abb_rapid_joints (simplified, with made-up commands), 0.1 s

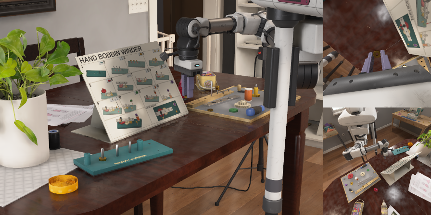R joints 19 105 -77 127 -70 91 12, 491 269 126, 1 0 -100, 99 12 1, 21. Torso joints 659. Base. Camera -1139 999 583, 90 -35 -27, -37 -93 -1
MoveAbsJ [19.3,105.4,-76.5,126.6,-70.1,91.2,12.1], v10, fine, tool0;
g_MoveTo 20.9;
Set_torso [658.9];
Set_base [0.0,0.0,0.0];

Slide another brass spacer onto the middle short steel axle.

MoveAbsJ [10.2,106.6,-78.2,123.6,-70.1,90.3,13.0], v400, fine, tool0;
g_MoveTo 0.4;
Set_base [-0.3,0.1,0.0];
